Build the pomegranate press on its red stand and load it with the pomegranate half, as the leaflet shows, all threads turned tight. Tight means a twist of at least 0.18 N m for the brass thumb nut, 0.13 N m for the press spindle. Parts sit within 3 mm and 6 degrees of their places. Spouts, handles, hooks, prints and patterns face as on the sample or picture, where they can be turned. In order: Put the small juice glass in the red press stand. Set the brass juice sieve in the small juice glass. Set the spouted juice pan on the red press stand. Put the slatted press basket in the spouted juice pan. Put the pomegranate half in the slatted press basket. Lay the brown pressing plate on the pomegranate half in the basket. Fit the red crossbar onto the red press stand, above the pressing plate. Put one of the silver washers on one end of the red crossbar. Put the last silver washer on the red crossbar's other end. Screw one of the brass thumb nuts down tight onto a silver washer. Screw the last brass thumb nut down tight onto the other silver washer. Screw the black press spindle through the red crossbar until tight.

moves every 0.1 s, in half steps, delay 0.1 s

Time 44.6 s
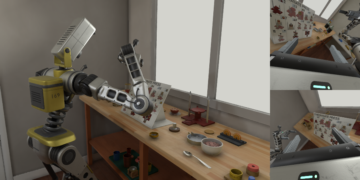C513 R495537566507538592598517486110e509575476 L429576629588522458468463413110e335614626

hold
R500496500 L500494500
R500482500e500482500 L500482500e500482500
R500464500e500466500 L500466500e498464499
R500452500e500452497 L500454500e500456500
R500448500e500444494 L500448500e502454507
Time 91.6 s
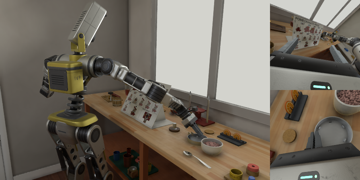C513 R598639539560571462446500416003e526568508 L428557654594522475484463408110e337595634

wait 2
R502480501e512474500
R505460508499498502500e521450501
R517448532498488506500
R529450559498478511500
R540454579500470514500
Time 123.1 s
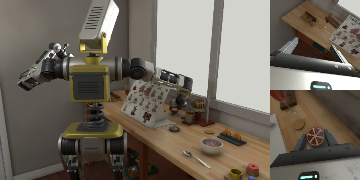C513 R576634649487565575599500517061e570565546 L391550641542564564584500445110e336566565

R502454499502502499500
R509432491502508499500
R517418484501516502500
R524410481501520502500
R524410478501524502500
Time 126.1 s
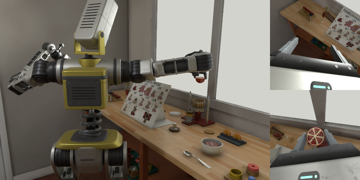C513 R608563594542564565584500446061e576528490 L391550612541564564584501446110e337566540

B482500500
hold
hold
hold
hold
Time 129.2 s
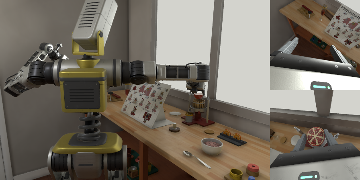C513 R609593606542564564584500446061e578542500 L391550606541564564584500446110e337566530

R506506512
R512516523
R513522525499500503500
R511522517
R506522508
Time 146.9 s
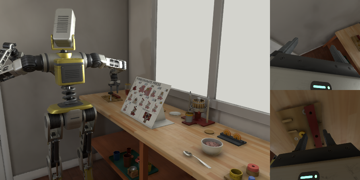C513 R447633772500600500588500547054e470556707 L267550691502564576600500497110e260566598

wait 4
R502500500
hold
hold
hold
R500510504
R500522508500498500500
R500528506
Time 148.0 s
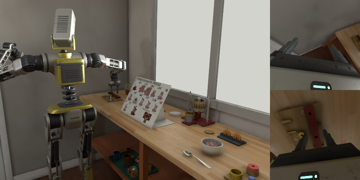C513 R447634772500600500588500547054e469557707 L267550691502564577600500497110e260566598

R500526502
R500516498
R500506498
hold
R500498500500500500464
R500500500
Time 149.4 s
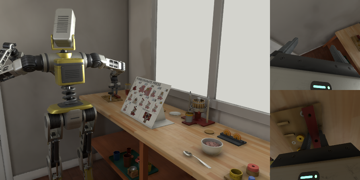C513 R447638773500600500588500548028e467559708 L267550691502564576600500497110e260566598

R516440501504492496500
R530426500506486494500
R544418499509480490500
R554416499511474489500
R558416499513470489500
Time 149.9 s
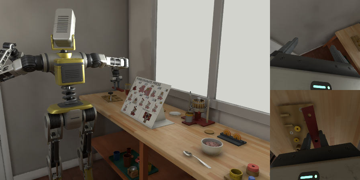C513 R455620773506600506581492559028e474551704 L267550691502564576600500497110e260566598

R558414499513470489500
R558414499513472487500
R558416497513472487500
R556416499513472487500
R556414499511472487500
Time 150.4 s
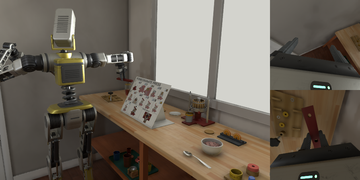C513 R471597772513597521559475577028e484537693 L267550691502564576600500497110e260566598

R552422499511474489500e518474467
R544432499511478491500e516484469
R534450500508484492500
R522468499504490494500
R510484501
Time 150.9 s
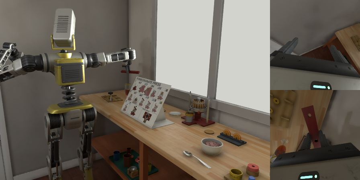C513 R483579772517593533540463584028e489531684 L268550691502564577600500497110e260566598

hold
hold
hold
B497500500
B490500500
B479500500
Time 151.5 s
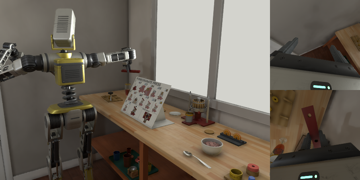C513 R484578772517593533539463584028e489530683 L268551691502565576600500497110e260566598

B469500500
B459500500
B451500500
B444500499
B440500499
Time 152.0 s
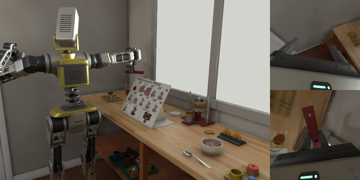C513 R496578754517593533539463584028e500530668 L279550673502564576600500497110e271566583

R500498498500498500500 B437500500
R500498500 B435500500
B435500500
B437500499
B440500499
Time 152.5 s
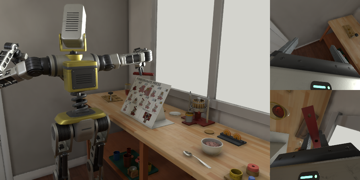C513 R516578724517593533538463585028e519530638 L299550643502564577600501496110e290566553

B446500500
B453500500
B462500500
B471500500
B481500500
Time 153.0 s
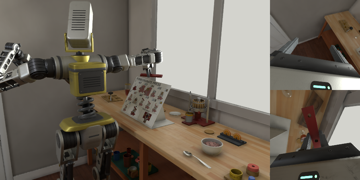C513 R530577702516593533538463584028e535530614 L314550621502564577600501496110e305566530

B492500499
B499500494
B501500483
B500500469
R504498496 L504498500 B500500456
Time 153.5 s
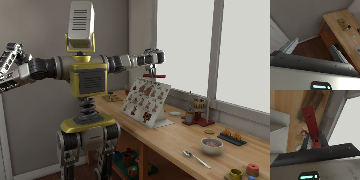C513 R537578696518593532541463583028e539530608 L318551623505564576600500493110e308566528

R504498496 B499500445
B499500437
R502498498 B500500431
L502498500 B500500428
R500500500500502500500 B500500428
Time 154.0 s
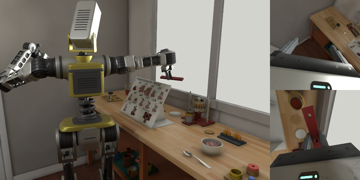C513 R572577666525593528559463571028e552530582 L342550646523564573595500470110e309566555

L500500500 B500500432
B500500438
R498498501 B500500447
B500500458
R498498501 L497500499 B500500471
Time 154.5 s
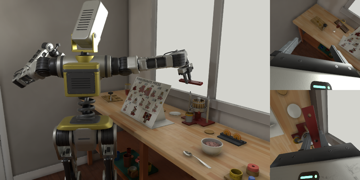C513 R598578629531593521575463555028e559530551 L370550664539564566586501448110e317566585

R497498504 B500500484
R497498504499498498500 L496500497
hold
hold
R500498500
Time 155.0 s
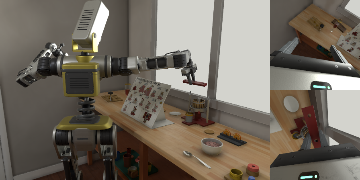C513 R601578623532593520577463552028e560530544 L375550667542564564583500445110e320566591

hold
hold
R497502490497500506500
R495508478491500514500
R493512465485498522500
R491516457481498528500
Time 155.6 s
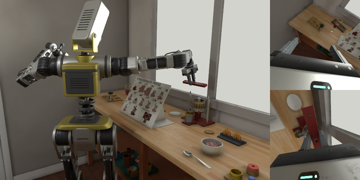C513 R601579619525596515579471554028e560530544 L375550667542564564583500445110e320566591

R490516456482500530500
R490514460483500527500
R491510471487498518500
R494506480490498512500
hold
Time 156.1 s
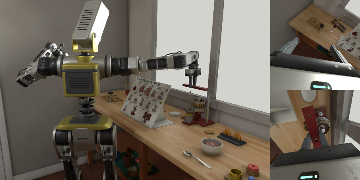C513 R598583609502600501582498557028e560532547 L375550667542564564583500445110e320566591

hold
R499498498500500500500
hold
hold
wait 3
R513510507
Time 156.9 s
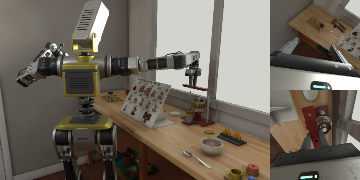C513 R598583608500600500582500557028e560532547 L375550667542564564583500445110e320566591

R526520511
R533528514
R535528515
R530524513
R524520510
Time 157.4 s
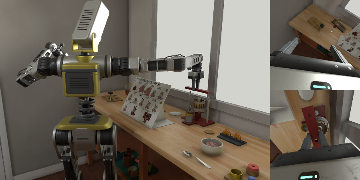C513 R605589611500600500582500557028e560537555 L375550667542564564583500445110e320566591

R514510504
hold
R500502500
R500506500500502500500
R500510500
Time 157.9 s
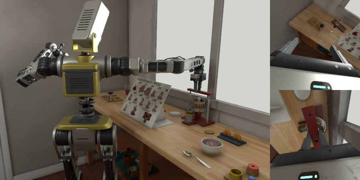C513 R608592613500600500582500557028e560540559 L375550666542564564583500445110e320566591

R500510500500500500500
hold
hold
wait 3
R498498501
hold
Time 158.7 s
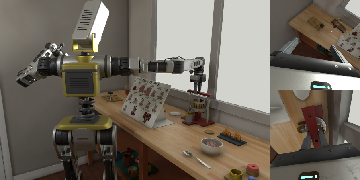C513 R608594613500600500582500557028e560540559 L375550667542564564583500445110e320566591

hold
hold
R500510500
R499522498
R499526498
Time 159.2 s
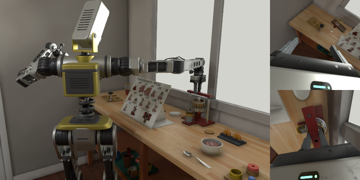C513 R608595613500600500582500557028e560540559 L375550667542564564583500445110e320566591

R499522498
R500514500
R500504500
hold
hold
R500502500500500500518
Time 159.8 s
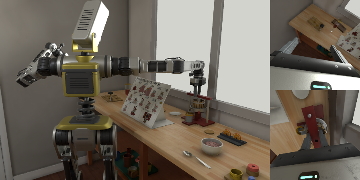C513 R608599613500600500582500557028e560540559 L375550666542564564583500445110e320566591

hold
hold
hold
R500488500
R500468500
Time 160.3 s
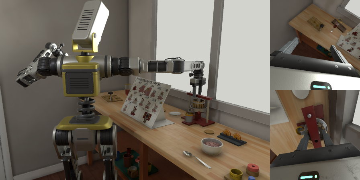C513 R608599613500600500582500557046e560540559 L375550666542564564583500445110e320566591

R490454512507506501479
R470452529519518501500
R455456542526528502500
R445462550530532505500
R442464554534534504500
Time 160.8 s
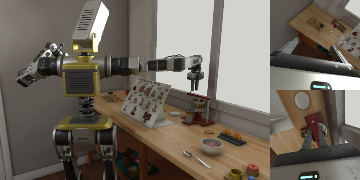C513 R602588618500599512588494546025e560536553 L375550666542564564583500445110e320566591

R443464555534536504500
R442464554534536504500e495486462
R443464555534534504500e495492464
R445462554534534504500e495488473
R446462552534536504500
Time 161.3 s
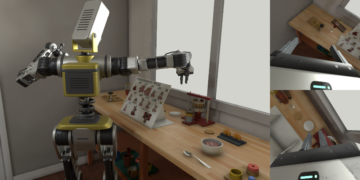C513 R586579633506591542599488512025e559530542 L375550667542564564583500445110e320566591

R446462552534536504500
R446462552534536504500
R450462550532534505500
R452464546531532506500
R461472537525526505500
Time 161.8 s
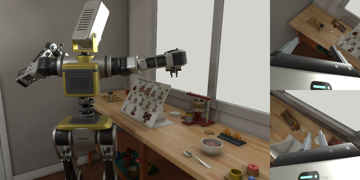C513 R572568647521574564597493476025e559527540 L375550666542564564583500445110e320566591

R473482526519518501500
R486488516512512501500
R495494507
hold
hold
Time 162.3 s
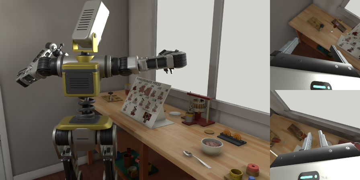C513 R565563654530564570592500460025e560530544 L375550667542564564583500445110e320566591

hold
hold
R502502499
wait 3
B500500504
B500500513
B501500527
R498500501 L497500499 B501500541
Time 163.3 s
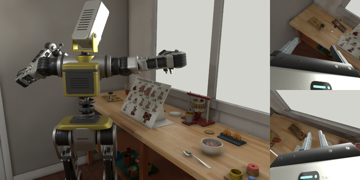C513 R563563656529564571593500462025e559530546 L373550666541564565584501446110e319566589

R496500502 B501500553
R496498502 L497500499 B502500562
B502500568
R499500503 B502500572
B502500572
